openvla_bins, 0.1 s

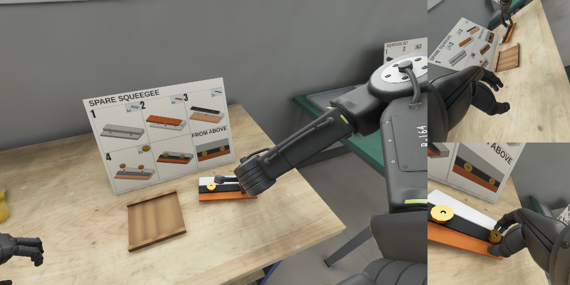R 94 132 598, 0 73 68, 21 -67 71, 35, tips 12 16 105, 20 63 105, 5 63 105, -8 34 54, -18 33 49. L -353 235 351, 0 73 68, -57 56 -60, 34, tips 12 -16 104, 20 -62 105, 5 -62 105, -8 -34 56, -18 -33 50. Base. Head -20 43. Camera 1423, 0 -73 -68

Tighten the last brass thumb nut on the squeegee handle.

128 127 126 128 108 109 108 128 128 128 128 128 128 128 128 128 128 128 128 128 128 128 128 128 128 128 128 128 106 128 128 128 128 128 128 128 128 128 128 128 128 128 128 128 128 128 128 128 128
